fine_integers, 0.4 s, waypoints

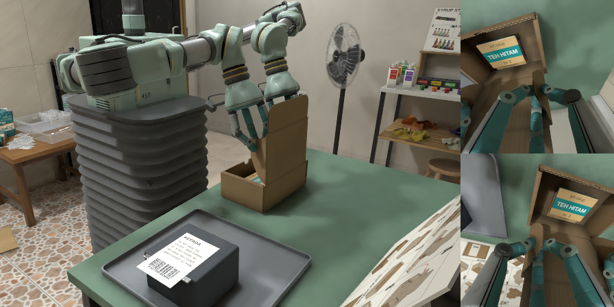R 529 -77 161, 37 1 -93, 29 95 12, 3, tips 0 -11 147, 6 6 146, -7 6 147. L 537 78 160, 36 -4 -93, -20 97 -12, 2, tips 0 12 147, 6 -4 147, -6 -5 146. Base. Camera 949 -736 454, -56 74 -38, 80 60 1
52900,-7747,16083,4449,27283,937,271,0,-1060,14721,588,592,14582,-721,561,14668,53650,7822,15993,-3179,27557,-1182,242,0,1208,14721,616,-364,14667,-643,-541,14640,0,0,0

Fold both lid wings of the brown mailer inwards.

52336,-9962,17674,-2302,28092,1972,2140,0,-2197,14598,1604,1045,14562,-1734,1015,14601,53283,10140,17580,3625,28076,-2195,2484,0,2542,14605,1891,-1122,14648,-1863,-1149,14627,-1,2,0
